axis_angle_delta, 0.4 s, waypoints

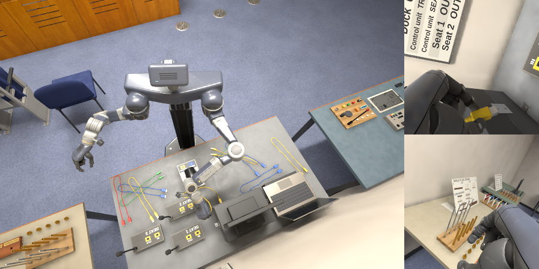R 411 -470 429, 47 -3 -88, 61 -72 34, 16, tips 15 25 125, 15 69 126, 7 44 74, -10 40 66, -21 39 59. L 644 162 223, 5 49 -87, -100 -1 -6, 2, tips 19 -35 124, 19 -60 125, 7 -45 63, -10 -43 56, -22 -42 51. Base. Camera 734 128 1477, -43 1 -90, 4 100 0

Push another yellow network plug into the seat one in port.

right position: 0.0 0.0 0.0; rotation: -0.80 0.55 -0.24 0.1; gripper: 1.6; thumb: 0.0 0.0 0.0; index: 0.0 0.0 0.0; middle: 0.0 0.0 -0.1; ring: 0.0 0.0 0.0; little: 0.0 0.0 0.0
left position: -5.8 2.9 -0.8; rotation: -0.66 -0.19 0.73 26.8; gripper: 0.0; thumb: 0.0 -2.2 -0.8; index: 0.1 2.4 -1.1; middle: 0.0 0.0 0.0; ring: 0.0 0.1 0.0; little: 0.0 0.0 0.0
base: 0.0 0.0 0.0
